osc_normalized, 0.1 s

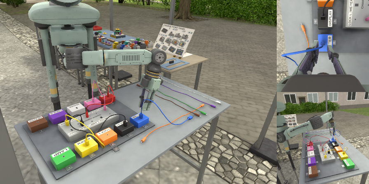R 691 278 113, 10 -28 -96, -94 -35 0, 27. Base. Camera 1465 -74 628, -82 34 -46, 37 93 3

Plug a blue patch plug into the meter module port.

[-0.024, 0.066, 0.090, 0.056, 0.020, 0.000, 0.55, 0.000, 0.000, 0.000]
